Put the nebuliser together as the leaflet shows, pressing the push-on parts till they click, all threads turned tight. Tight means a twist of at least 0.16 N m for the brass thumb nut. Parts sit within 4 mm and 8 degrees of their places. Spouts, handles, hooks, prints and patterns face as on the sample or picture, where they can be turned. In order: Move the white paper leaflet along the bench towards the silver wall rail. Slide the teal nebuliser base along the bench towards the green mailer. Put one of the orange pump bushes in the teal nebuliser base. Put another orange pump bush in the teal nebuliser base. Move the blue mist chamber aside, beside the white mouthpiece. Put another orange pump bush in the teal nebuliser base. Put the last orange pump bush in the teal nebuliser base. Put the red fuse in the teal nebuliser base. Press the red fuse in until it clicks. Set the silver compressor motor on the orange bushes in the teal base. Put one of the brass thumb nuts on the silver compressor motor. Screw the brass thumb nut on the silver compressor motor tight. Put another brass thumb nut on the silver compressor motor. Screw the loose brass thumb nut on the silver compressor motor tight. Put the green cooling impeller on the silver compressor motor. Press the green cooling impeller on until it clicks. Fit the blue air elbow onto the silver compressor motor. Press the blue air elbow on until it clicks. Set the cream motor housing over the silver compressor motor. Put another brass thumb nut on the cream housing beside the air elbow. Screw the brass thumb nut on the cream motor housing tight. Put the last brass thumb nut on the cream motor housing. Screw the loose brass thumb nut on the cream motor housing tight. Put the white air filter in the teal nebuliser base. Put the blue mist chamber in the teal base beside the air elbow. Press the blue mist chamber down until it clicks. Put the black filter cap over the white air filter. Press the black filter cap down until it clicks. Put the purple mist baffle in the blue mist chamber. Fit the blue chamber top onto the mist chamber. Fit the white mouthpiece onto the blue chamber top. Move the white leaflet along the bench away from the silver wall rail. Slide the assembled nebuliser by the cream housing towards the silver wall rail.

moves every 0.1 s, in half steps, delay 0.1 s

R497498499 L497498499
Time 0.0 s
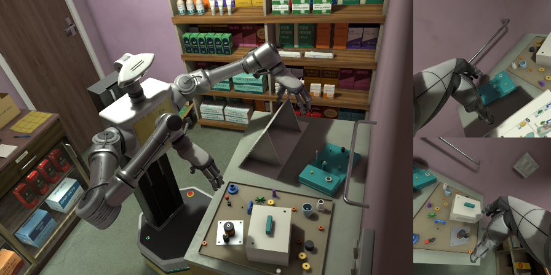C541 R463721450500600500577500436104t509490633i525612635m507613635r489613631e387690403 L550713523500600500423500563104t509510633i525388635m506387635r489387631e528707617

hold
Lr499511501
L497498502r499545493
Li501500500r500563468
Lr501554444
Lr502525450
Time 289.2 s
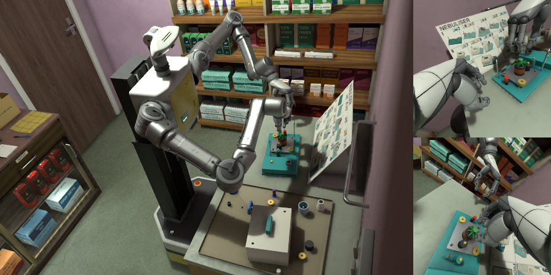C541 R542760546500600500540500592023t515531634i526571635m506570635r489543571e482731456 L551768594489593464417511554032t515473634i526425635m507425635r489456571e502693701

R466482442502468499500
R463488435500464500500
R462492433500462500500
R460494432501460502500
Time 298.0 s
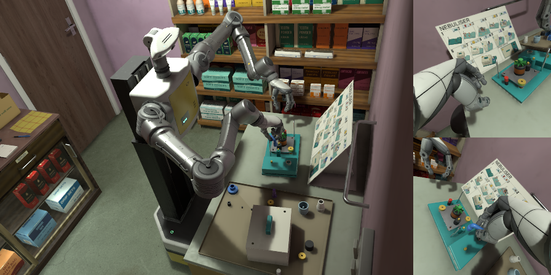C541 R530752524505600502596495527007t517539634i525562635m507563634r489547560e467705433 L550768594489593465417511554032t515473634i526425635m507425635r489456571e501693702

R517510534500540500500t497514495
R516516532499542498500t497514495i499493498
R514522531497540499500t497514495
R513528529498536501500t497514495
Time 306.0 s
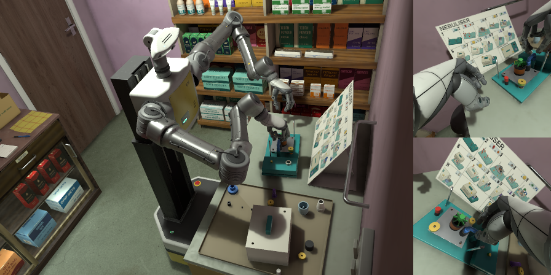C541 R537766536500600500597500475016t516534634i526567635m507566635r489543571e487720457 L551768594489593464417511554032t515473634i526425635m507425635r489456571e501693702

R497500499
hold
R497500499
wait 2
R496486495t500497500i500503500m500503500
R494474485t499495500i500505500m500505500
R489470464e484474468
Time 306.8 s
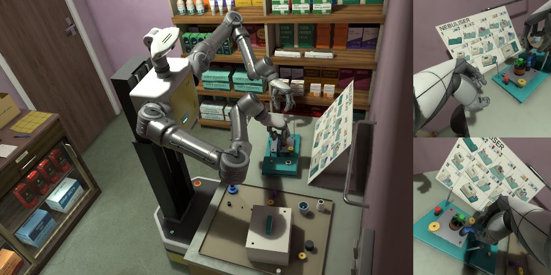C541 R537764536500600500597500475020t516533634i526568635m507568635r489543571e487720457 L551768594489593464417511554032t515473634i526425635m507425635r489456571e501693701

R484474440
R478476417
R475478398
R472482391e417476415
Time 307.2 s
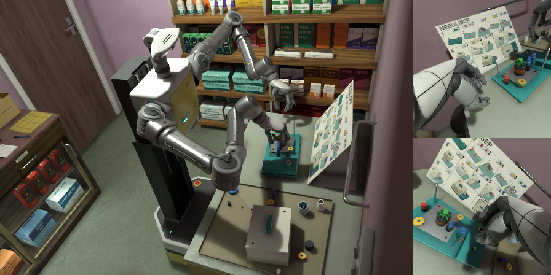C541 R534759522500600500597500475027t515529635i526572635m507572635r489543571e480716447 L551768594489593464417511554032t515473634i526425635m507425635r489456571e501693701

R473486386
R472488385
R472490385
R471490387e394472439
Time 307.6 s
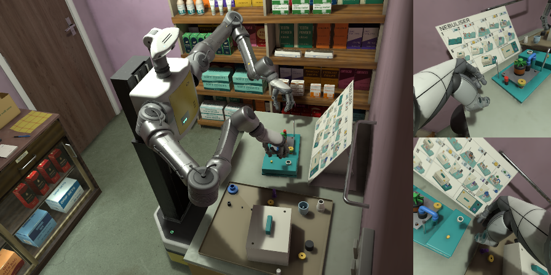C541 R529757499500600500597500475027t515529635i526572635m507572635r489543571e461711430 L550768594489593464417511554032t515473634i526425635m507425635r489456571e501693702

R473492386e393468448
R473492386e392462455
R472494385
R472496385
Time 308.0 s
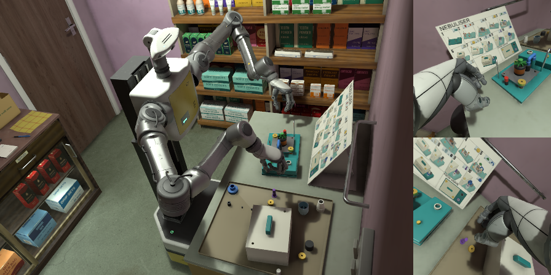C541 R524755479500600500597500476027t515529635i526572635m507572635r489543571e439705418 L551768594489593464417511554032t515473634i526425635m507425635r489456571e501693702

R472496385
R471498387
R472500385
R472502389e427464497
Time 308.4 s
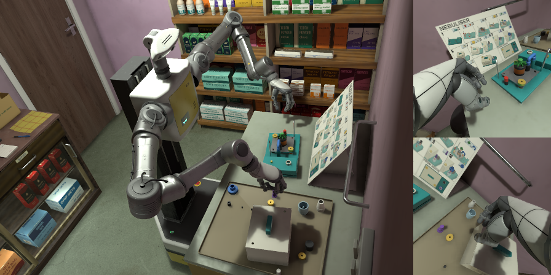C541 R518755453500600500597500476027t515529635i526572635m507572635r489543571e418698414 L550768594489593464417511554032t515473634i526425635m507425635r489456571e501693702

R472504391e441464503
R476506402
R478512418
R485512444
